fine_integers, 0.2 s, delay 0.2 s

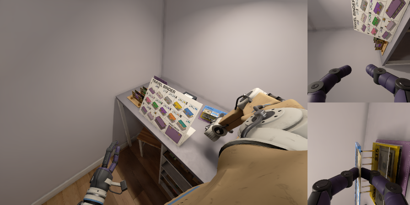R 202 -773 81, 17 -95 -26, -5 25 -97, 0, tips 0 -5 145, 0 6 146. L 369 -105 229, 66 -75 0, 0 0 -100, 23, tips 0 20 146, 0 -20 147. Base. Head -40 39. Camera 79 -59 669, 59 -50 -63, -65 -76 0
20241,-77307,8113,-2163,24023,-18480,0,0,-533,14459,0,626,14581,36893,-10463,22932,-6793,17986,-17974,2325,0,2009,14585,0,-1976,14696,0,0,0,-7013,6811

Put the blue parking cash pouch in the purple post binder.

20296,-77258,6982,-2158,24145,-18192,0,0,2341,12565,0,-3484,11290,36911,-10474,22918,-6795,17990,-17971,2343,0,2074,14547,0,-1965,14700,-24,2,0,-6991,6810
